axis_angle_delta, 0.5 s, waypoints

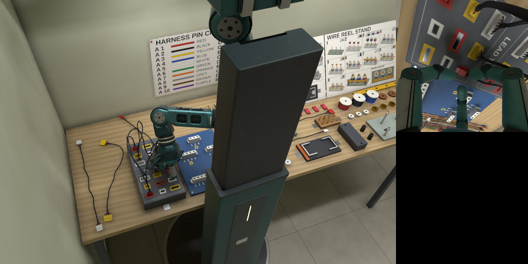R 119 181 847, 6 0 -100, 100 -5 6, 28, tips 0 -22 137, 19 11 137, -19 11 137. Base. Camera -630 386 1924, 61 -26 -75, -38 -93 2

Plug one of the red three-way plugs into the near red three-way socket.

position: -0.4 0.1 -0.8; rotation: 0.03 1.00 -0.09 17.7; gripper: 2.9; thumb: 0.0 0.0 0.0; index: 0.1 0.1 0.0; middle: 0.0 0.0 0.0
base: 0.0 0.0 0.0
